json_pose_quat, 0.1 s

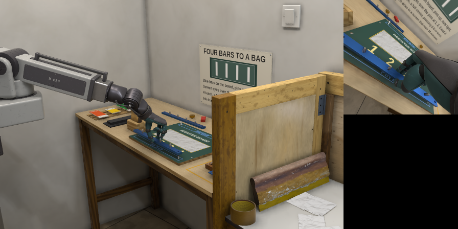R 527 -308 50, -2 1 -100, 100 0 -2, 16, tips 15 30 122, 23 61 123, 6 62 122, -8 28 64, -17 31 56. Base. Camera -300 -1673 645, 53 79 -29, 82 -57 -4
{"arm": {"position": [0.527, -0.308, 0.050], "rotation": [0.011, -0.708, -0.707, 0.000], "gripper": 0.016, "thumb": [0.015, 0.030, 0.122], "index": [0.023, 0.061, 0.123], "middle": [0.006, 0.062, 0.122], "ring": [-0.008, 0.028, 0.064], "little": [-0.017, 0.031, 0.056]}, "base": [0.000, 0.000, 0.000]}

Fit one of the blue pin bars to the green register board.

{"arm": {"position": [0.527, -0.309, 0.049], "gripper": 0.002, "thumb": [0.019, 0.056, 0.112], "index": [0.021, 0.048, 0.120], "middle": [0.006, 0.051, 0.118], "ring": [-0.008, 0.028, 0.063], "little": [-0.016, 0.031, 0.057]}}
